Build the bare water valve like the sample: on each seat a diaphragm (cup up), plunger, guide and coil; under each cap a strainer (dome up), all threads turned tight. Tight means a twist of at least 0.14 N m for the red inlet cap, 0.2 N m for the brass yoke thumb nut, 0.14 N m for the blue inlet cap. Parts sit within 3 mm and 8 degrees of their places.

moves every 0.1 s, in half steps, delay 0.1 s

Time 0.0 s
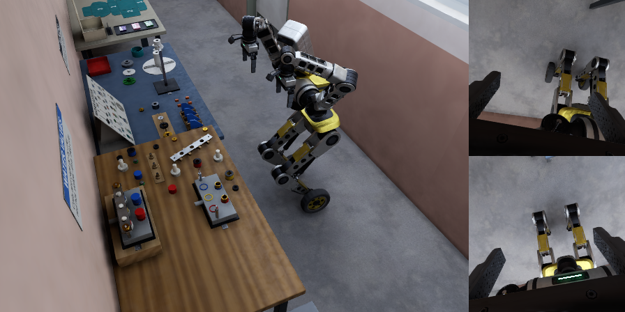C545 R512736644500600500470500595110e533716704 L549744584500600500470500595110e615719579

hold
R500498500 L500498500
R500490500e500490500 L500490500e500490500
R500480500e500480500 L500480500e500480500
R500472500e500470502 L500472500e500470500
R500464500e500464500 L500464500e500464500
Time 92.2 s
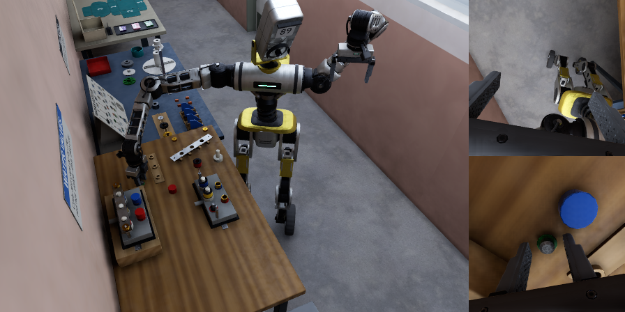C545 R387807519500600500527500596023e404722583 L596682523500600500401500515110e629658580

hold
hold
R500500500500500500497
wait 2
R508476499
R519452495500498500500
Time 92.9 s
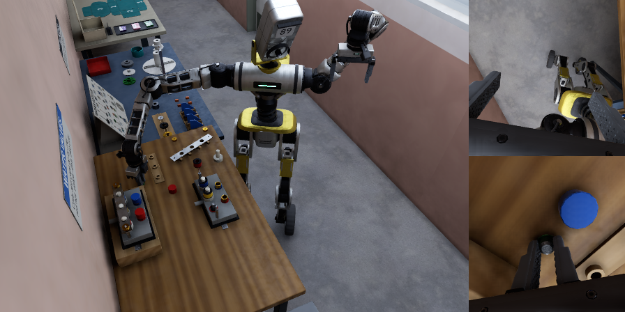C545 R387805519500600500527500596017e403722583 L596682523500600500401500515110e629658580

R547442484500492500500
R574442474500486500500
R589448468500480500500
R594456467500476500500
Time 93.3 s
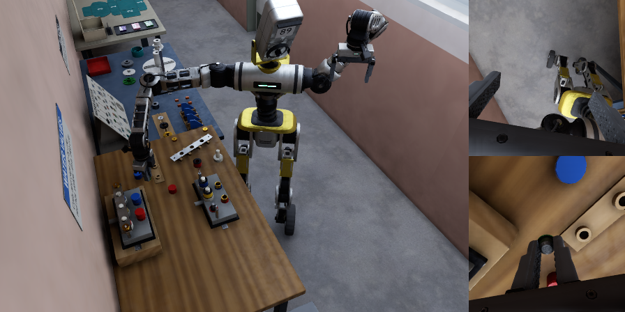C545 R404791513500600500515500599017e403719584 L596682523500600500401500515110e629658580

R595464467500474500500
R598468465500474500500e512484457
R600472465502472500500e515484450
R600474465500472498500e520482446
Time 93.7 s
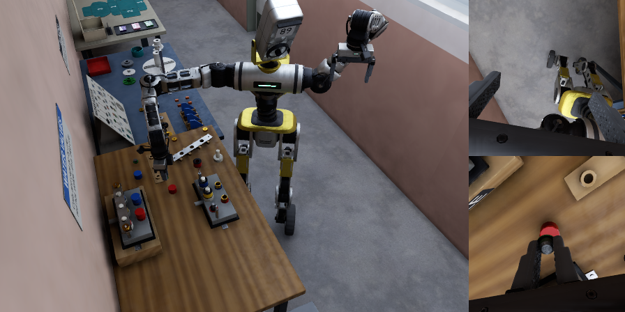C545 R423785506499600500497500600017e406716575 L596682523500600500401500515110e629657580

R600476465500472498500e524486441
R602476466500472500500
R602482466500474500500
R602486464500474498500
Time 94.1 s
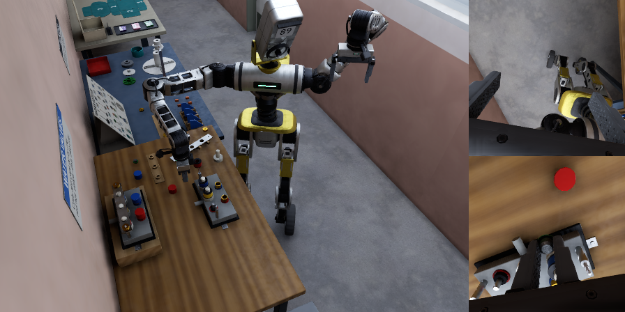C545 R446780498499600500476500597017e412713561 L596682523500600500401500515110e629658580

R602488464500472498500
R602492464500472500500
R602500464500476500500e562494432
R596508465498478500500e563500438
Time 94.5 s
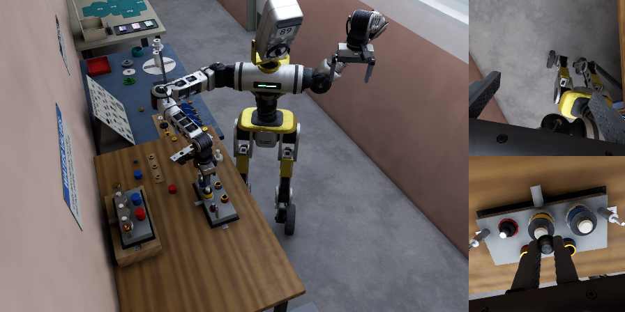C545 R469779490500600501456499590017e424712545 L596682523500600500401500515110e629658580

R574522474498484500500e551510455
R547530484500492498500e537514469
R521520493
R506508499498498500500
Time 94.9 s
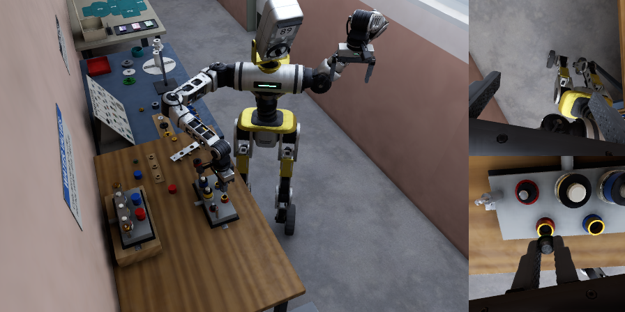C545 R480783486500600501449499586017e433714538 L596682523500600500401500515110e629657580

hold
hold
hold
hold
R500514500
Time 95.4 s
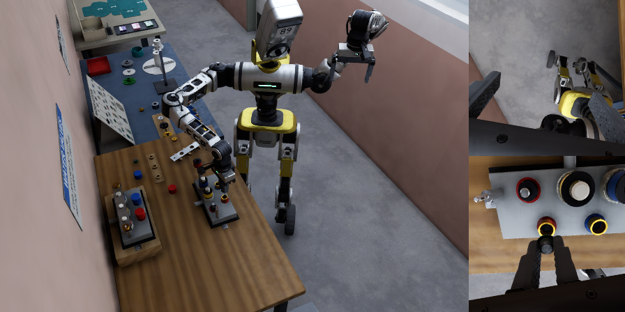C545 R480784486500600500449500586017e432714538 L596682523500600500401500515110e629657580

R500530500
R500538500
R500538500
R500532500
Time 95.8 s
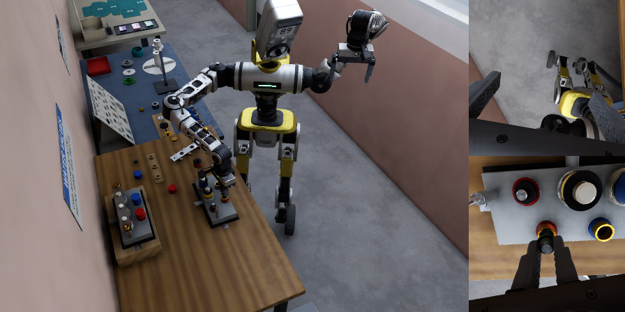C545 R480792486500600500449500586017e433718537 L596682523500600500401500515110e629657580

R500522500
R500510500
R500504500
hold
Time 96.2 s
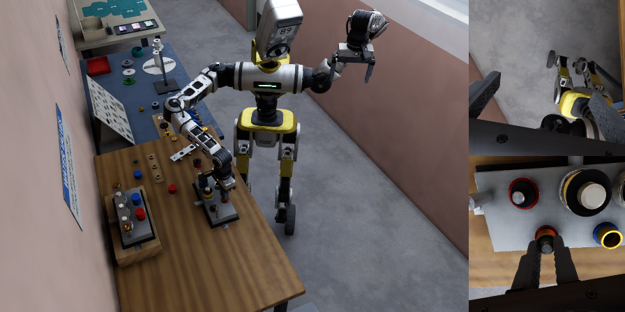C545 R480794486500600500449500586017e433720537 L596682523500600500401500515110e629657580

hold
R500500500500500500510
R500500500500500500509
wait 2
R500488500
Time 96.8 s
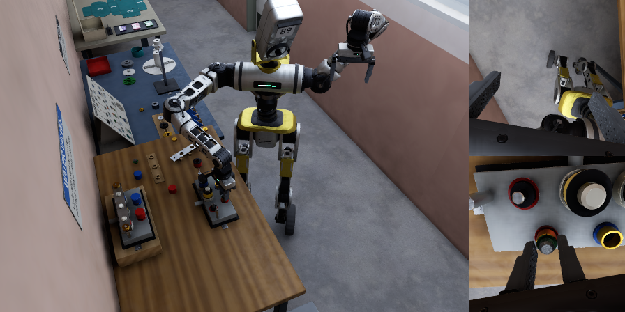C545 R480794486500600500449500586026e433720537 L596682523500600500401500515110e629657580

R498466502
R480450511500502500500
R451448530500504500500
R429460545500506500514
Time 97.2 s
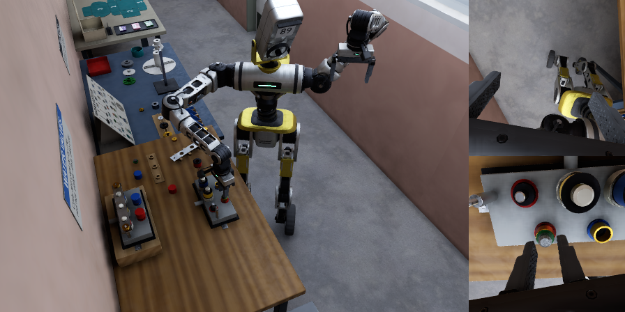C545 R475785489500600500450500587026e428715542 L596682523500600500401500515110e629657580

R420476551502508500500
R416490555502508500500
R414500555500508500500
R414504555500510500500
